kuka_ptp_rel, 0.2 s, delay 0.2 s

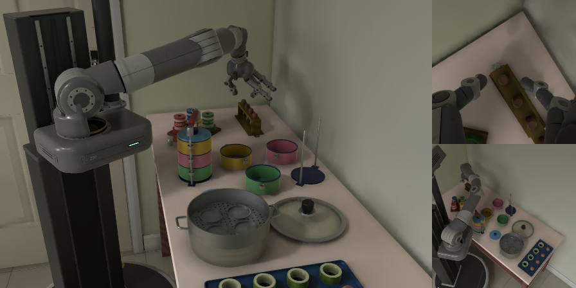R joints -71 76 71 60 125 -68 -58, -105 805 121, -18 37 -91, 90 43 0, 58, tips 0 -42 176, 30 125 157, 0 40 178, -30 124 157. Torso joints 732. Base. Camera 1144 -460 707, -68 60 -43, 66 75 -1

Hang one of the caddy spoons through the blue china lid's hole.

PTP_REL {A1 -0.12, A2 0.71, A3 -0.37, A4 -0.07, A5 -0.69, A6 0.78, A7 -0.14}
GRIP(35.6)
SET_thumb({thumb_x 0.0, thumb_y 8.0, thumb_z 0.0})
SET_middle({middle_x 0.0, middle_y -7.0, middle_z 0.0})
